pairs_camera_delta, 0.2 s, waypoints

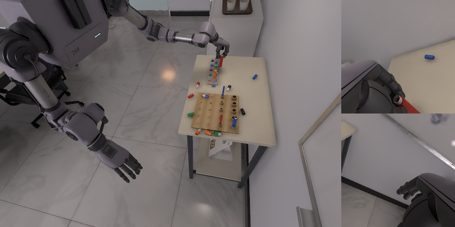R -171 191 699, 10 63 77, 88 31 -36, 96, tips 15 -12 123, 26 105 124, 5 106 125, -16 106 122, -40 102 103. L 328 -368 1170, 13 63 77, -93 35 -14, 9, tips 15 -34 124, 22 -60 125, 5 -55 124, -12 -43 56, -28 -40 51. Base. Camera 849, -10 -63 -77

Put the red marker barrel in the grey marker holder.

R: position x=+0 y=+0 z=+0 rotation rx=-0.2 ry=+0.4 rz=+0.7 | L: position x=-18 y=-19 z=+17 rotation rx=+0.7 ry=-0.2 rz=+2.1 grip=-9 thumb thumb_x=+2 thumb_y=-12 thumb_z=-4 index index_x=-1 index_y=+8 index_z=-3 middle middle_x=+0 middle_y=+2 middle_z=-1 ring ring_x=+0 ring_y=+0 ring_z=+0 little little_x=+0 little_y=+0 little_z=+0 | base forward=+0 left=+0 turn_left=+0.0
